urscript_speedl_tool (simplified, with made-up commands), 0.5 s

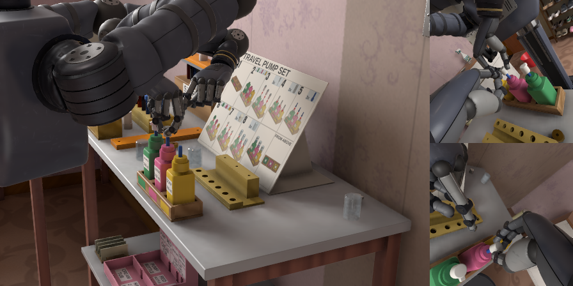R -98 425 1272, 5 100 -5, 87 -7 -48, 10, tips 15 33 124, 24 60 125, 6 55 125, -10 42 58, -22 40 53. L -33 431 1381, -16 93 -34, 38 38 85, 0, tips 33 -78 95, 29 -110 122, 5 -41 64, -10 -38 59, -22 -37 55. Base. Camera 1413, 0 34 94, 100 -1 0

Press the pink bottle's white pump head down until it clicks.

right: speedl(in_tool([-0.001, -0.002, 0.007, -0.09, 0.00, 0.00]), a=5)
right: rq_move(255)
right: set_thumb([-0.002, 0.007, -0.002])
right: set_index([-0.001, -0.002, 0.000])
right: set_middle([0.000, 0.000, 0.000])
right: set_ring([0.000, 0.002, -0.003])
right: set_little([-0.001, 0.003, -0.005])
left: speedl(in_tool([0.000, 0.000, 0.000, 0.00, 0.00, 0.00]), a=5)
left: rq_move(255)
left: set_thumb([0.000, 0.000, 0.000])
left: set_index([0.000, 0.000, 0.000])
left: set_middle([0.000, 0.000, 0.000])
left: set_ring([0.000, 0.000, 0.000])
left: set_little([0.000, 0.000, 0.000])
set_base([0.000, 0.000, 0.000])
